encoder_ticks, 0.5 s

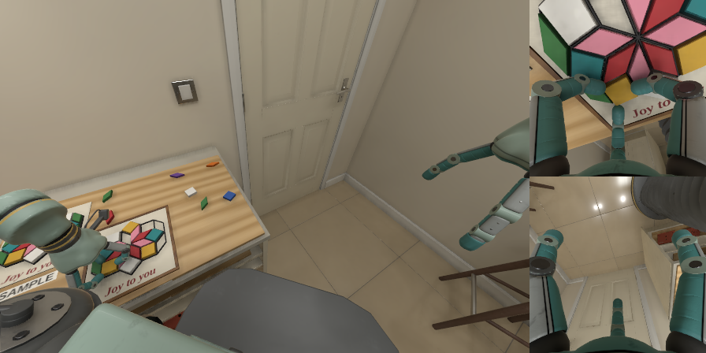R joints 122 53 -85 117 -109 136 108, 361 -255 298, 0 0 -100, 0 100 0, 142, tips 0 -82 147, 71 41 147, -71 41 147. L joints 52 118 -80 140 -118 72 -39, 163 476 26, 0 0 -100, 70 -71 0, 36, tips 0 27 133, 23 -12 132, -22 -12 132. Torso joints 343. Base. Camera 103 23 524, 71 20 -68, 27 -96 0
3437,2654,1077,3381,805,3601,3282,142,0,-82,147,71,41,147,-71,41,147,2637,3388,1135,3639,705,2864,1599,36,0,27,133,23,-12,132,-22,-12,132,343,0,0,2048

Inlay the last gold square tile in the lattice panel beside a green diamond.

3437,2653,1077,3381,805,3601,3282,142,0,-82,147,71,41,147,-71,41,147,2630,3399,1197,3613,760,2900,1532,43,0,30,133,25,-14,133,-25,-14,133,343,0,0,2048
